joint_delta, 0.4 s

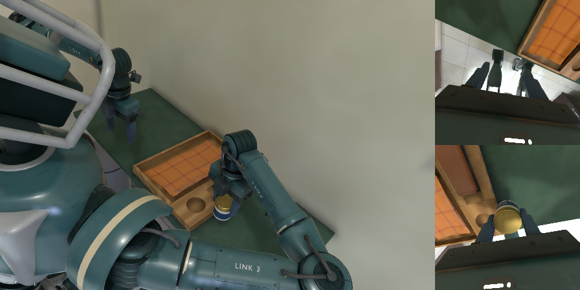R joints 87 66 -75 129 -84 100 -105, 344 -252 80, 0 -1 -100, -21 -98 1, 51. L joints 114 36 -90 125 -66 91 -92, 313 94 148, 0 0 -100, -1 -100 0, 72. Torso joints 262. Base. Camera -120 -428 701, 68 34 -65, 55 -82 15

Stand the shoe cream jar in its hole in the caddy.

R498365494517496498651490 L500500500500500500501500 B500500500
